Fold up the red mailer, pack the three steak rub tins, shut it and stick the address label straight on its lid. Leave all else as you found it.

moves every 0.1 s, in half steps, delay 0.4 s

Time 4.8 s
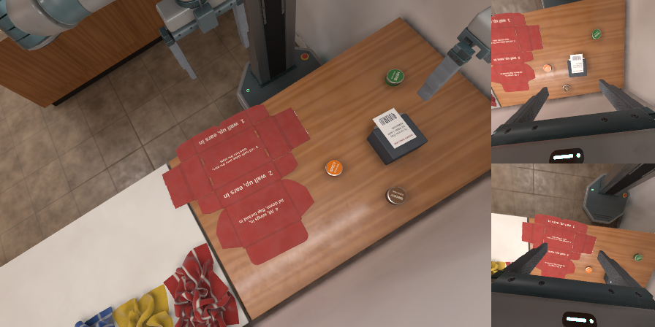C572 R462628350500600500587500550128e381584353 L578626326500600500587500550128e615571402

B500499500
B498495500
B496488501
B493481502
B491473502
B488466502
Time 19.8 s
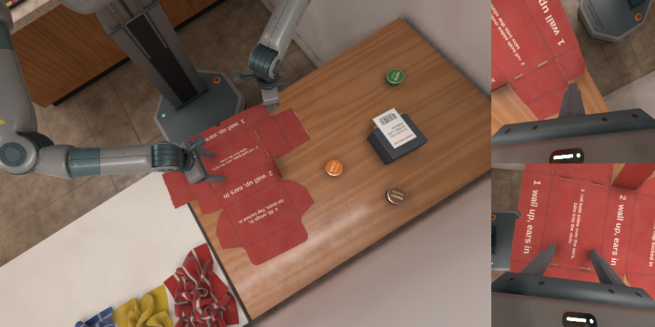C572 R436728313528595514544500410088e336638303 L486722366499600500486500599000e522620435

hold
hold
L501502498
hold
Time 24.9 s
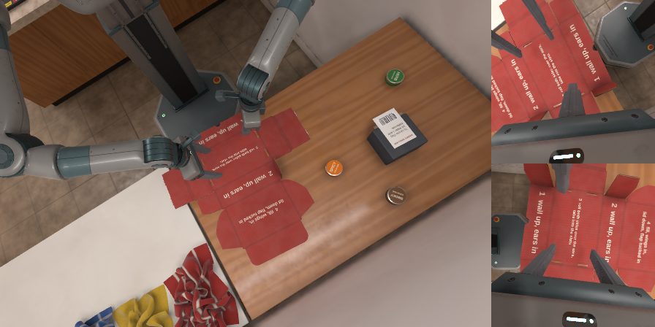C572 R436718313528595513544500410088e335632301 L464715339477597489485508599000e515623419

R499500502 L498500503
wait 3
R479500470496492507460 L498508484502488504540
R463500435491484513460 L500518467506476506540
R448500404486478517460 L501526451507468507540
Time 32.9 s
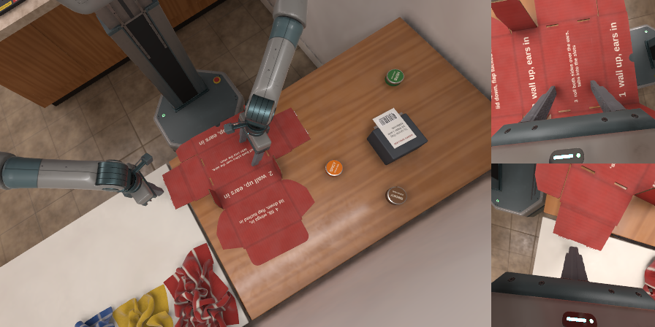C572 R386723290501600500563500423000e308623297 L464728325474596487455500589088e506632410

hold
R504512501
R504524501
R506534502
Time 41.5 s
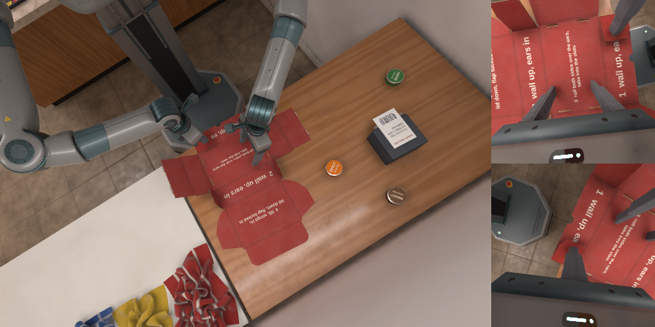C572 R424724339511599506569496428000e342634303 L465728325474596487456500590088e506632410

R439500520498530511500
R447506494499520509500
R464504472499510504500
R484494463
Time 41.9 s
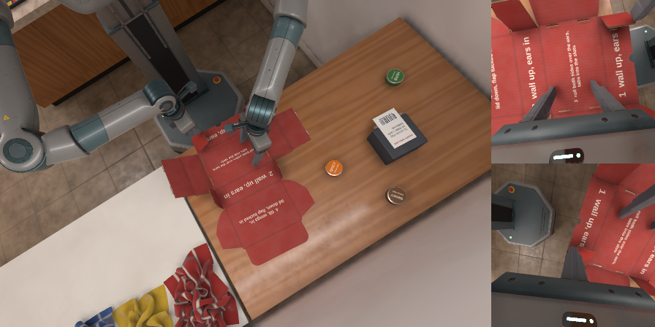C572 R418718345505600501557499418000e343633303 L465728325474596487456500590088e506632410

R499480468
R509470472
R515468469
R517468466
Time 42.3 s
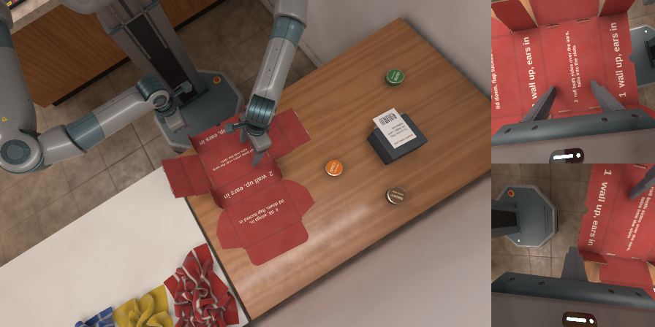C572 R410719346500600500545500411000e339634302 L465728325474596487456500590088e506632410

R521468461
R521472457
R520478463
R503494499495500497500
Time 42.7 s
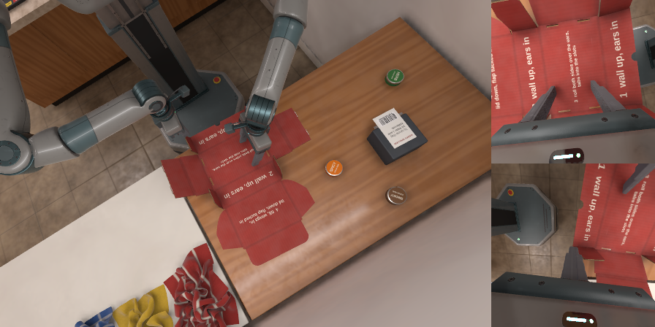C572 R410715341499600500545501411000e338631300 L465728325474596487455500589088e505632410

R489512543489500495500
R497528574484500492500
R524534580482500491500
R558538576480500490500e590546542
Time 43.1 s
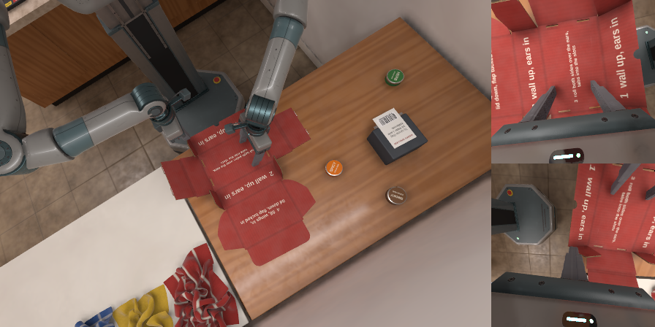C572 R413710336499600501545501410000e338627299 L465728325474596487455500589088e505632410

R580536564480500490500
R568526546486500493500
hold
hold
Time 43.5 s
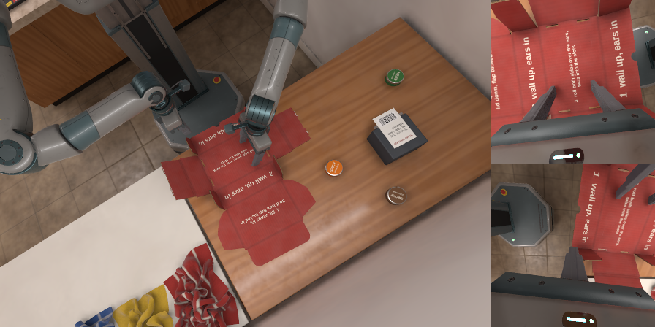C572 R413713344503600494544493411000e342632302 L465728325474596487455500589088e506632410

hold
hold
hold
hold
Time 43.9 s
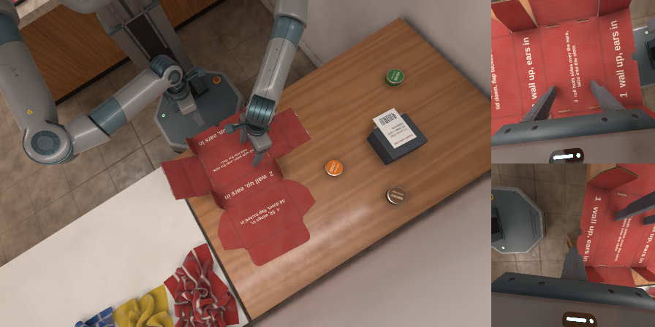C572 R423718352507599485544483412000e356637308 L465728325474596487455500589088e505632410

R498502499
hold
hold
R511506476497498498540
R520514455495498497540
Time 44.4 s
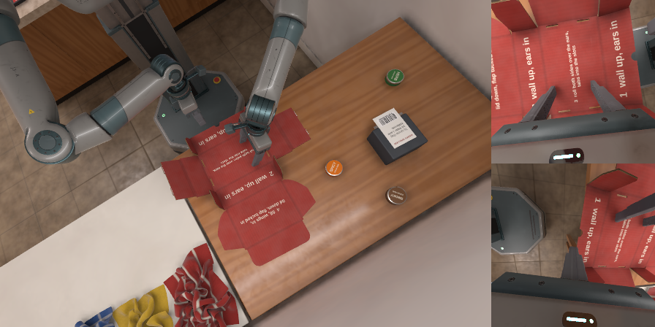C572 R424718353507599485544483412000e356637308 L465728325474596487455500589088e505632410

R524538449497498498540
R518556457498498499521
R515552469
R513530477
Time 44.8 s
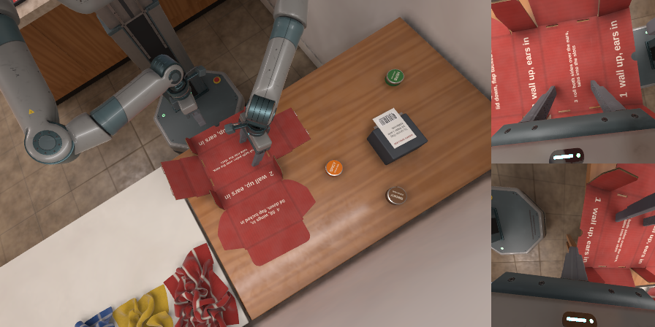C572 R424719352507599484544483412006e356638308 L465728325474596487455500589088e505632410

R511508479
R509498482
R508490484
R506482487498500499500
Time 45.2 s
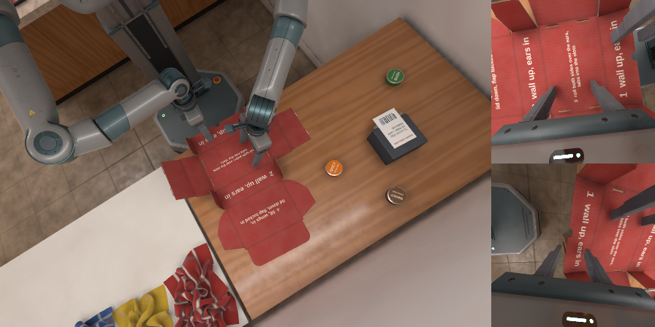C572 R427726344508598483545481413057e355639309 L465728325474596487455500589088e506632410

R508474484497500498500
R508470481
R511466476495502497500
R512464474
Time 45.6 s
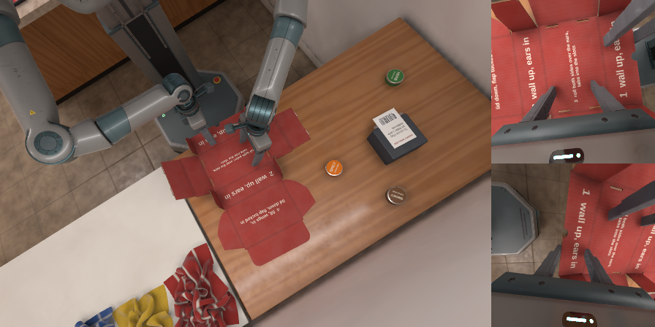C572 R428727342508598483545481413058e355639309 L465728325474596487455500589088e505632410

R515462469495500497500
R518466464496500495500
R525478461504500493500
R532494461515500491500
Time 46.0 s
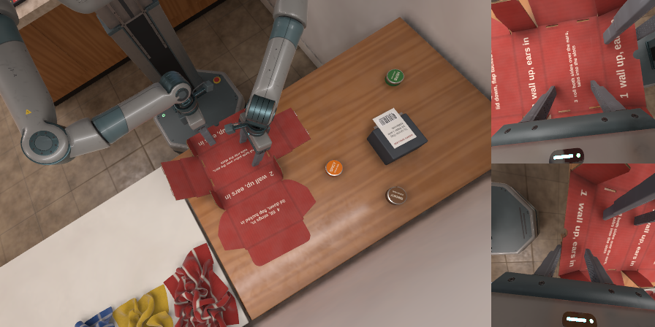C572 R429723341508598483545481413059e355636307 L465728325474596486454500589088e505632410

R534506474524498485500
R531512489529498478500
R529514502532498473500
R528514509533498471500
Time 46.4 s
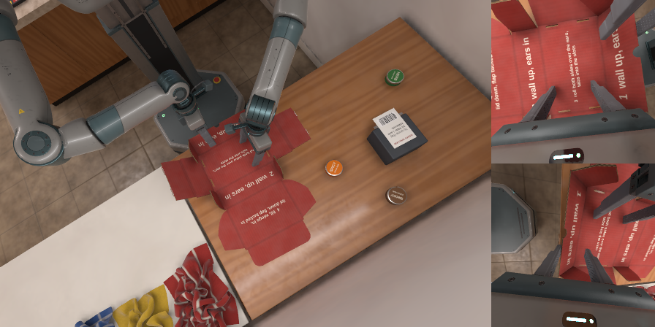C572 R431717337510598482545480413058e354633305 L465728325474596486454500589088e505632410

R527512510531498470500e439526498
R528510511528498468500e442526501
R529508514527498465500
R527506513526498467500
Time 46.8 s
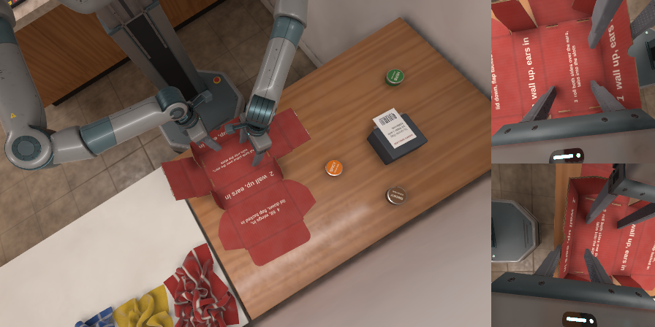C572 R436719334519598498545489411058e347634304 L465728325474596487454500589088e505632410

R521504509518500476500
R512502503510500485500
hold
hold
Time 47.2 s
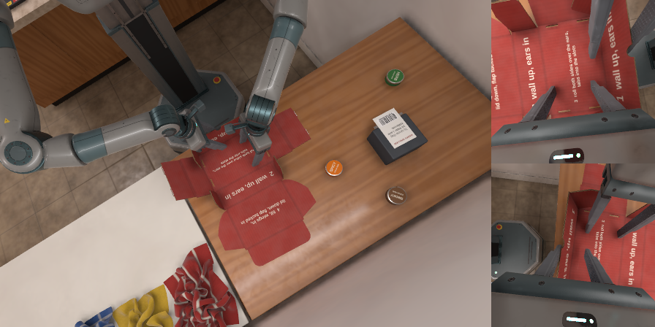C572 R441721337535593515545497411058e338638304 L465728325474596487454500589088e505632410

hold
R502500497500500500460 L496524509500504500520
R501500498500500500460
R502502497499502502460 L496524509
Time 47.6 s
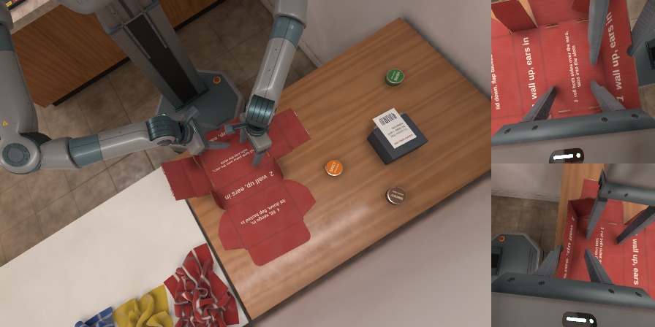C572 R443721338544587522546500411058e333642305 L465728325474596487454500589088e505632410

hold
hold
hold
hold
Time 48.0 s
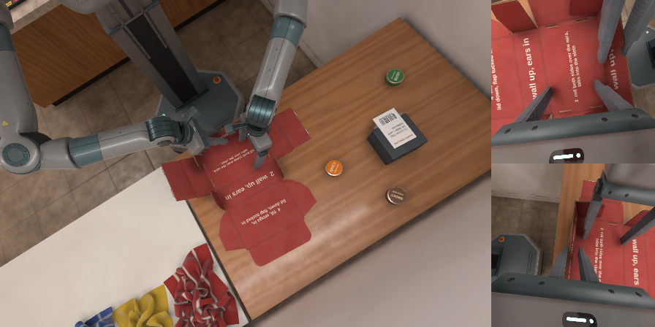C572 R443721338545586523546500411018e333642305 L465728325474596487455500589107e505632409

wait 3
L495516511
L496478509500500500500
L503434507503500499500
L521400497504498493500
R496500502502500501500 L548382486509500487500e515420474
L576398478517500478500
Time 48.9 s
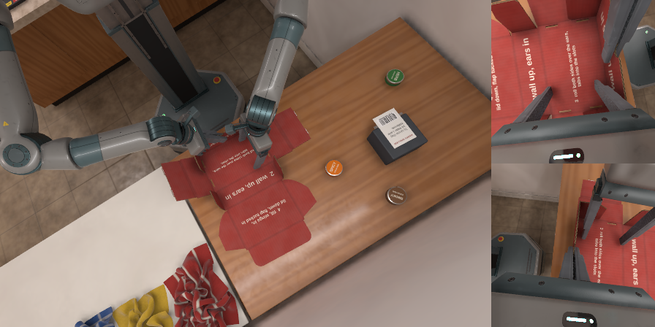C572 R443721338545587522546499411002e333642305 L465728325474596487455500589107e506632410

L600416467524500470500
L607442453524500470500
L603466441522500474500
L580508435514502483500
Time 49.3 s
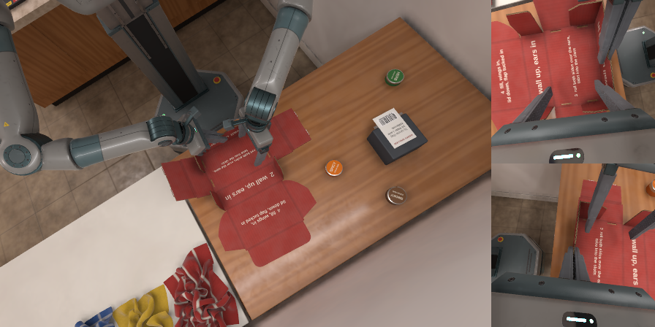C572 R444721338545587522545499411002e333642305 L468716325477597489454499589108e509625410

L555550441
L528594461
L512616486e427570457
L502594501
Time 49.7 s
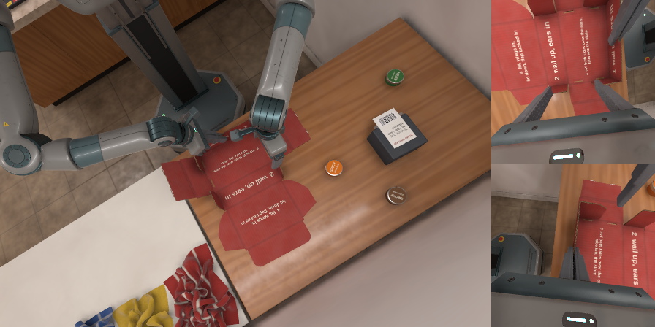C572 R443721338545587522546500411002e333642305 L484705317491600501454495589108e504615398

L499556504
hold
hold
L498500503
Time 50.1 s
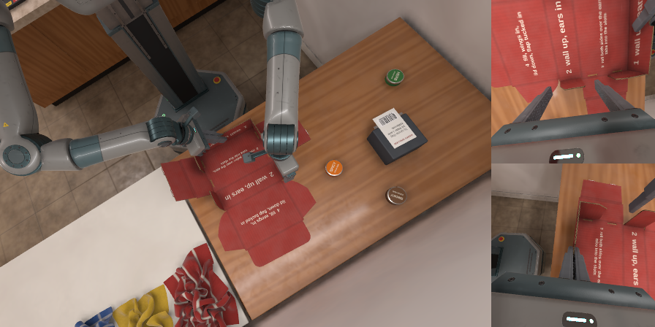C572 R443721337545587522546500411002e333642305 L491716309495600505455493589108e491621388

hold
R499506504 L497498505500500500480
R499516504 L492498509
R499520504 L487496516499500497500
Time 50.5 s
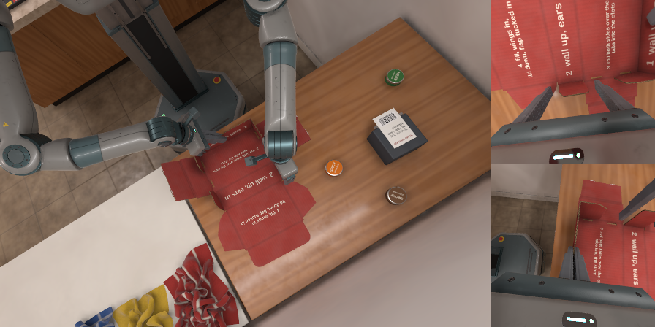C572 R443721337545587522546499411002e333642305 L492723310495600504455494589108e489625387

L485496523
L489494528
L490490530
L490484530
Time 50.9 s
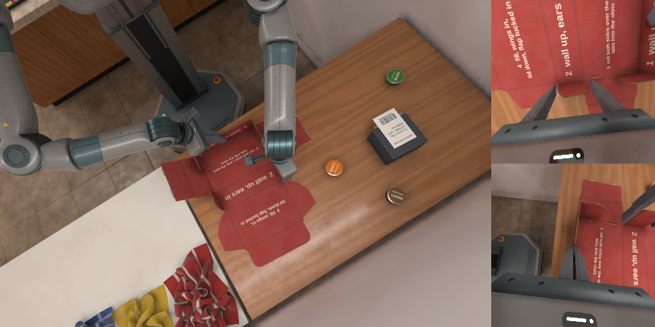C572 R443721337545587522546499411002e333642305 L491723310495600504455494589088e489625387

L489476528
R501520498 L489472531
L485468533
L484468535505500503500
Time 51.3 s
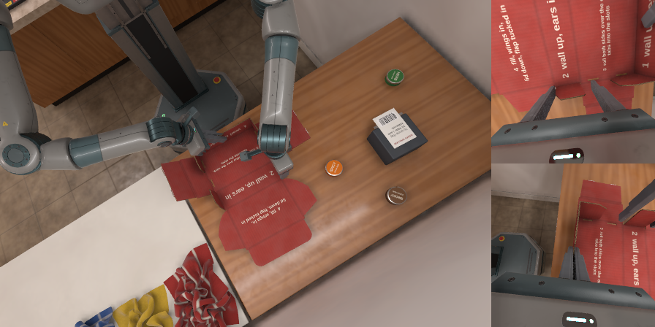C572 R443721338544587523547500412003e333642305 L489722313497600503454496589089e494624391

L483470537
L482476538e519482515
L481480540
L478484541
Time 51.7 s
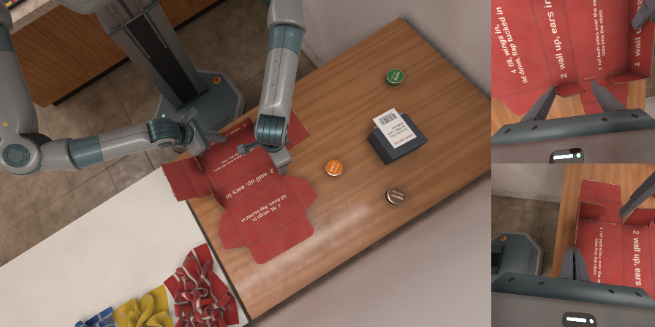C572 R443721338544587524548500412003e333641305 L488717316498600501454498589090e499621395

L477488542
L475494541
L475500546
L472506546
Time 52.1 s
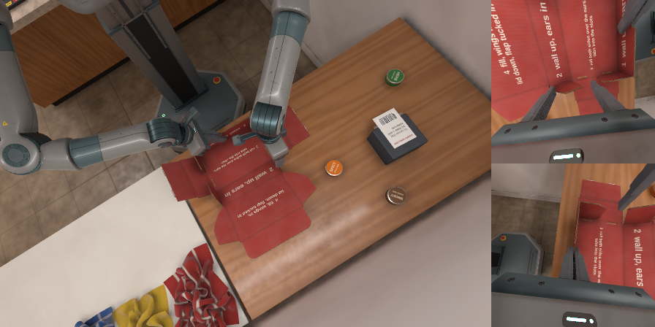C572 R443721338544587524548500412003e333641305 L486711320498600501454498589089e503617399

L472510551
L473516549
L473524549
L481528540503500502500e506512513
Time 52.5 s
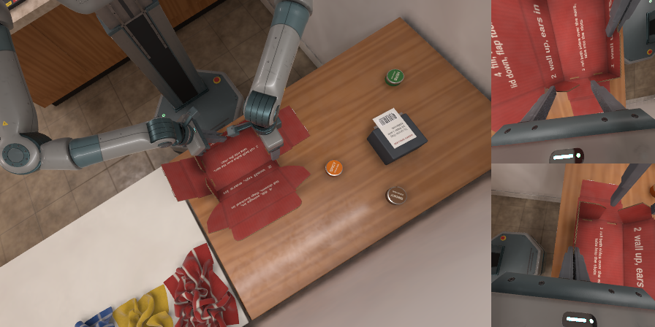C572 R443721338544587524548500412003e333641305 L483709326498600502454498589089e507615402

L487532527500500500500
L496530514498500499500
hold
hold
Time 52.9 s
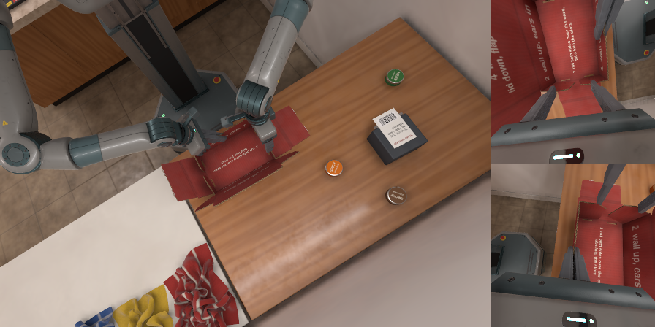C572 R443721338544587524548500412003e333641305 L479709332498600501454498589088e510615407

hold
hold
R502520497500506500540 L503520502505500503492
R502520497500506500540
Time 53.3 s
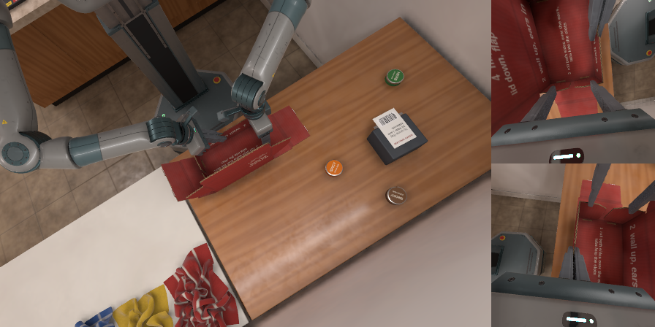C572 R443721338544587524548500412003e333642305 L477711336499600499454501589087e511616409

R502520497500506500540
L502518501
hold
hold
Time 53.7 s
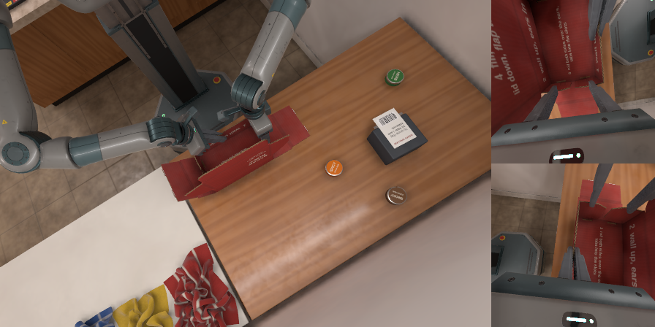C572 R442723338544587523547500412020e333642305 L477711336499600498454501589078e511616409

R491476496499498502500
R474434488496492502500
R457402479492484505500
R445392474490478505500
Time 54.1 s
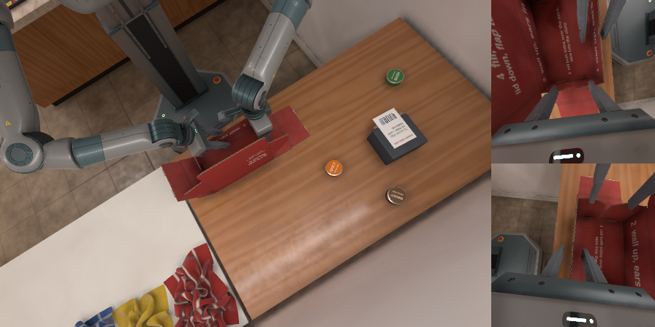C572 R443724338545587522545500411044e333643306 L477711336499600499454501589078e511616409

R441408469485472505500
R444434466482464505500
R444454461478458505500
R445466460477456506500
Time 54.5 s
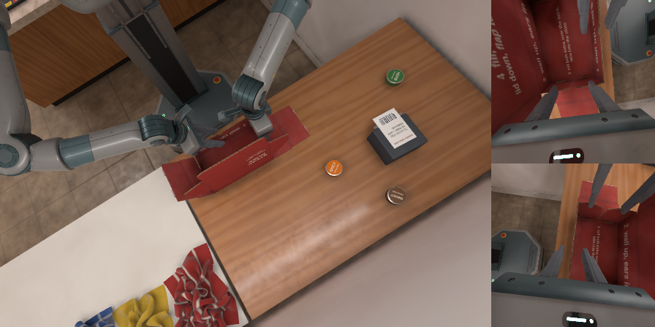C572 R439714336543588522550498413044e330638303 L477711336499600499454501589078e511616409

R446470458475454505500e479442481
R446472458475454505500
R446472455475454505500
R447470456475454505500
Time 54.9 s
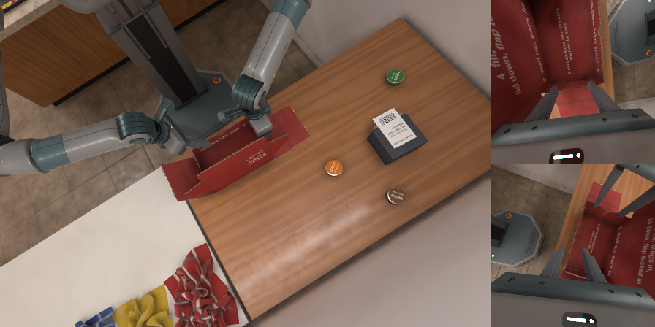C572 R429703330536591520566490425044e324627298 L477711336499600499454500589078e511616409

R446472455475456505500
R446474455475456505500
R446482451477454502500
R447494446481452497500
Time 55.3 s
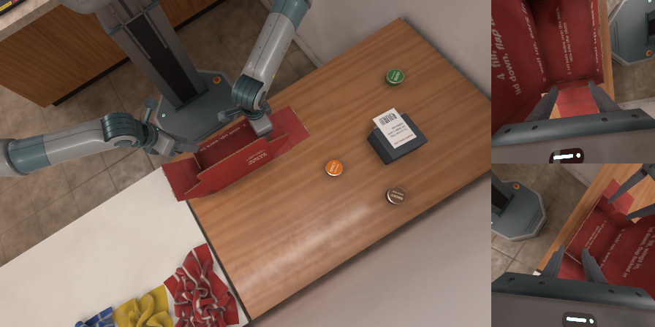C572 R420698323529594515583483447044e320618295 L477711336499600499454500589078e511616409

R446506441486452493500
R445514438488452490500
R443516437489452488500
R443518437489452488500
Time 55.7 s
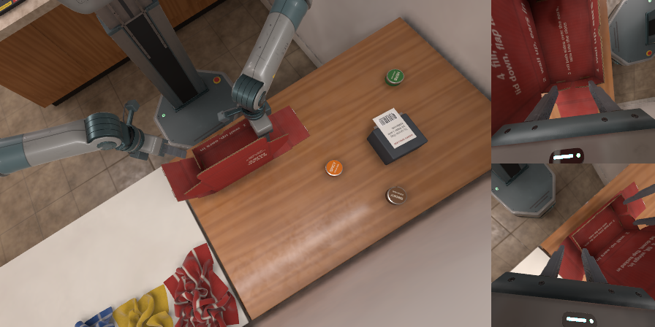C572 R412694316525596509594479472044e315611294 L477711336499600499454500589078e511616409

R443518437489452488500e436496513
R445516438489452488500e441496514
R452524445489452483500e447504516
R465536458491454480500e457514515
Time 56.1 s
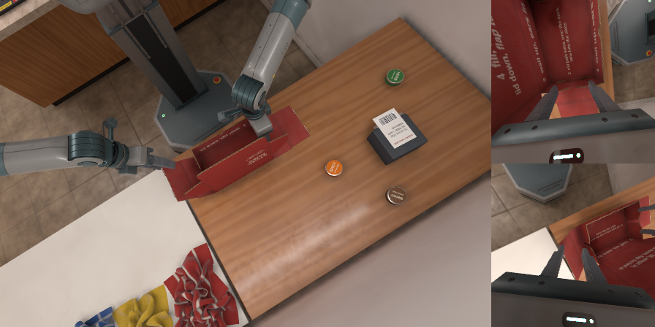C572 R402696306528596509596472500044e303610295 L477711336499600499454500589078e511616409

R486558477494460477500
R509582497496470476500
R531584515497480479500
R547566526496490483500
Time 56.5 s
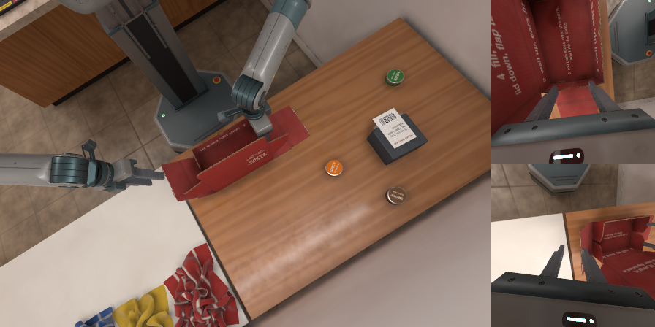C572 R393699296532594512590465528044e293609298 L477711336499600499454500589078e511616409

R556530532496498488500
R559492534495502492500
R562470536496504495500
R566462538
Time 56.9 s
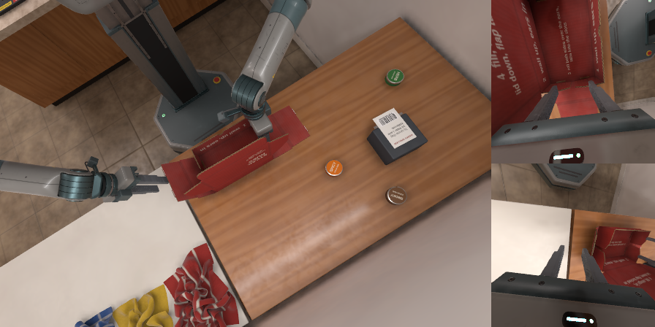C572 R395711295542589517579455543044e290616300 L477711336499600499454500589078e511616409

R571470541496502499500
R576480545496502499500
R576492545494502498500e564508489
R576504545494504498500
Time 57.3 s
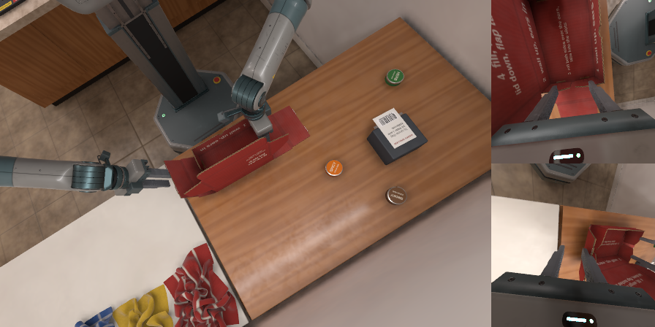C572 R404710300546587514577452543044e294620299 L477711336499600499454500589078e511616409

R571516544492504497500
R573530545492504497500
R561536538492502497500
hold
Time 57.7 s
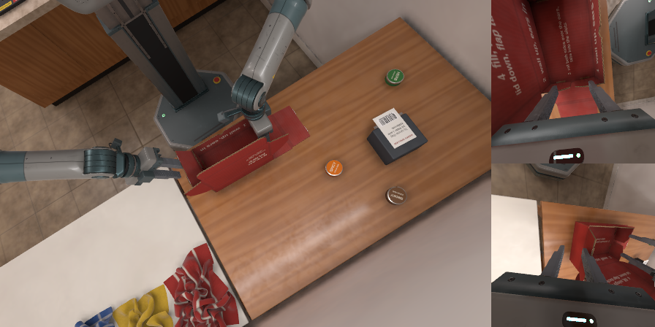C572 R415706306547587512577453543043e302620298 L477711335499600499454500589079e511616409

R527540520
R511544509493502503500
R511538505492504502500
R502532501487506501500
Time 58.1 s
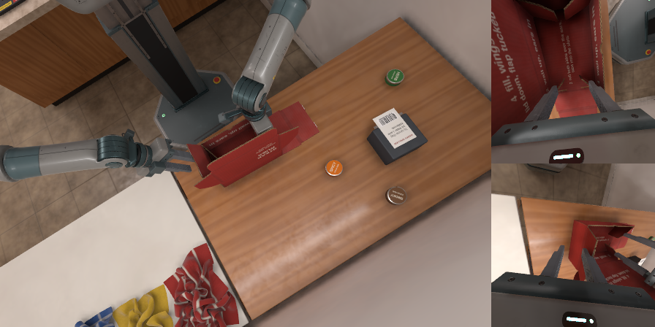C572 R424707311550586509576451542044e310622297 L477712336500600501454499589080e511616408

R499538504482506510500
R504548505474506519500
R505546503467506529500
R507544504462506533500
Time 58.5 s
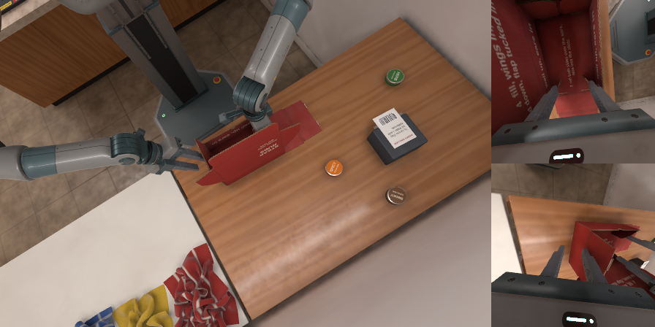C572 R427713313550586506577453543044e314627298 L477712336499600500454500589079e511616409

R505544503461504534500
R502542504463502535500
R503538502468502531500
R501530503474502526500
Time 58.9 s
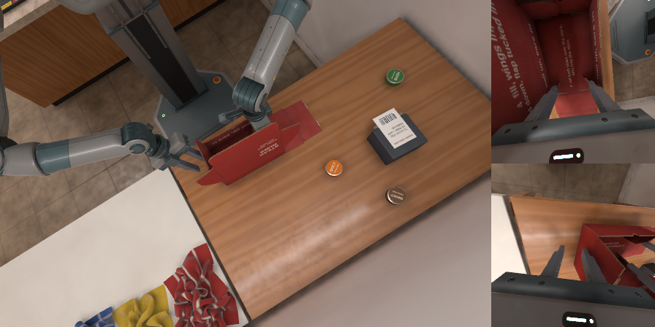C572 R427719313541591492582467546044e319631299 L477712336499600501454499589079e511616409

R501534503480502520500
R501536503484500513500
hold
hold
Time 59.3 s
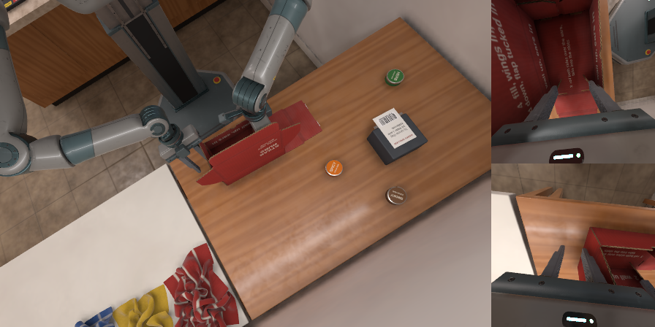C572 R427723313525593475587490549042e334633301 L477712336499600500454499589079e511616408

hold
hold
R493512503496500499500 L496516502
R487494498504502491500 L496518502
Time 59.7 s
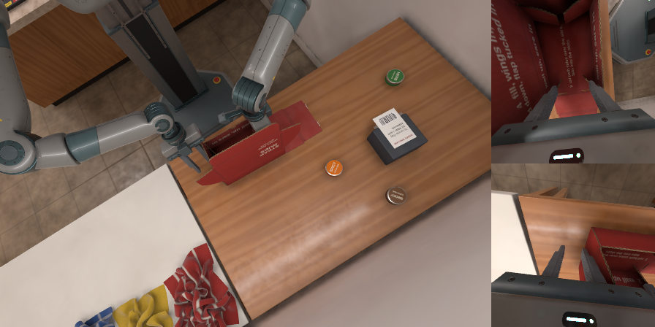C572 R427723312522593472587494548042e338633302 L477712336500600500454499589080e511616408

R480488494514502483500
R476488489521500478500
R472488484529498474500
R468488484535494473500
